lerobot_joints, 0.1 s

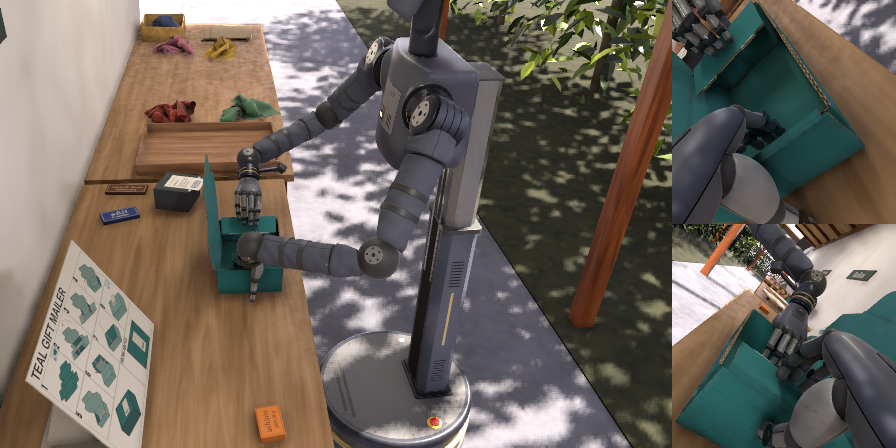R joints 24 38 -45 80 119 -56 -97, 460 -98 77, 7 54 -84, 2 84 54, 48, tips 15 12 124, 21 72 125, 5 77 125, -13 72 121, -27 74 110. L joints 29 30 -46 79 75 -64 -73, 484 119 16, 8 -2 -100, 5 100 -1, 91, tips 15 6 125, 21 -100 125, 4 -100 125, -12 -99 121, -28 -98 106. Torso joints 808. Base. Camera 566 1479 1062, -18 -83 -53, -98 19 5
{"right_j1.pos": 23.7, "right_j2.pos": 37.7, "right_j3.pos": -45.1, "right_j4.pos": 79.9, "right_j5.pos": 119.4, "right_j6.pos": -56.2, "right_j7.pos": -96.5, "right_grip.pos": 50, "right_thumb_x.pos": 15.0, "right_thumb_y.pos": 11.6, "right_thumb_z.pos": 124.5, "right_index_x.pos": 20.7, "right_index_y.pos": 72.2, "right_index_z.pos": 124.7, "right_middle_x.pos": 4.5, "right_middle_y.pos": 77.4, "right_middle_z.pos": 124.6, "right_ring_x.pos": -12.7, "right_ring_y.pos": 72.2, "right_ring_z.pos": 121.3, "right_little_x.pos": -27.5, "right_little_y.pos": 74.0, "right_little_z.pos": 109.5, "left_j1.pos": 28.7, "left_j2.pos": 29.6, "left_j3.pos": -45.9, "left_j4.pos": 79.3, "left_j5.pos": 74.9, "left_j6.pos": -63.6, "left_j7.pos": -72.7, "left_grip.pos": 94, "left_thumb_x.pos": 14.9, "left_thumb_y.pos": 5.8, "left_thumb_z.pos": 124.6, "left_index_x.pos": 20.6, "left_index_y.pos": -99.9, "left_index_z.pos": 125.1, "left_middle_x.pos": 3.9, "left_middle_y.pos": -99.7, "left_middle_z.pos": 125.0, "left_ring_x.pos": -12.1, "left_ring_y.pos": -99.2, "left_ring_z.pos": 121.5, "left_little_x.pos": -27.7, "left_little_y.pos": -98.1, "left_little_z.pos": 105.6, "t1.pos": 808.2, "forward.pos": 0.0, "left.pos": 0.0, "turn_left.pos": 0.0}

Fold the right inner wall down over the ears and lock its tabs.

{"right_j1.pos": 28.7, "right_j2.pos": 40.3, "right_j3.pos": -52.7, "right_j4.pos": 85.4, "right_j5.pos": 108.2, "right_j6.pos": -49.6, "right_j7.pos": -85.1, "right_grip.pos": 40, "right_thumb_x.pos": 15.0, "right_thumb_y.pos": 17.6, "right_thumb_z.pos": 124.5, "right_index_x.pos": 20.7, "right_index_y.pos": 68.2, "right_index_z.pos": 124.7, "right_middle_x.pos": 4.5, "right_middle_y.pos": 72.4, "right_middle_z.pos": 124.7, "right_ring_x.pos": -12.7, "right_ring_y.pos": 68.2, "right_ring_z.pos": 121.3, "right_little_x.pos": -27.5, "right_little_y.pos": 70.0, "right_little_z.pos": 109.5, "left_j1.pos": 29.4, "left_j2.pos": 28.3, "left_j3.pos": -47.7, "left_j4.pos": 77.0, "left_j5.pos": 72.1, "left_j6.pos": -63.7, "left_j7.pos": -71.3, "left_grip.pos": 99, "left_thumb_x.pos": 14.8, "left_thumb_y.pos": 5.9, "left_thumb_z.pos": 124.0, "left_index_x.pos": 20.6, "left_index_y.pos": -99.7, "left_index_z.pos": 125.1, "left_middle_x.pos": 2.2, "left_middle_y.pos": -107.4, "left_middle_z.pos": 126.3, "left_ring_x.pos": -12.1, "left_ring_y.pos": -99.4, "left_ring_z.pos": 121.4, "left_little_x.pos": -27.9, "left_little_y.pos": -99.3, "left_little_z.pos": 105.4, "t1.pos": 807.8, "forward.pos": 0.0, "left.pos": 0.0, "turn_left.pos": 0.0}
